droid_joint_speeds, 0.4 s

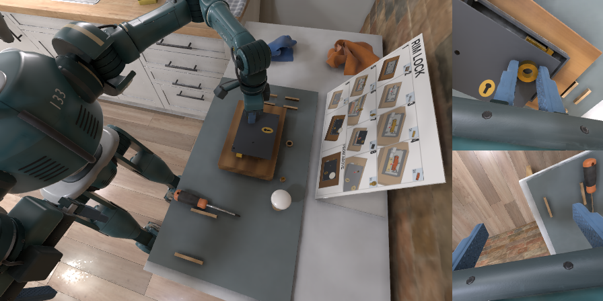R joints 110 41 -70 116 -61 111 -97, 329 -145 296, 0 1 -100, 0 100 1, 110. L joints 97 67 -93 107 -87 93 -111, 430 335 120, 0 1 -100, -49 87 1, 25. Torso joints 381. Base. Camera 577 -42 656, -27 39 -88, 89 44 -7

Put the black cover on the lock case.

[0.00, 0.00, 0.00, 0.00, 0.00, 0.00, 0.00, 0.00, -0.05, 0.15, -0.01, 0.04, -0.03, -0.05, -0.09, 1.00, 0.000, 0.000, 0.000, 0.000]
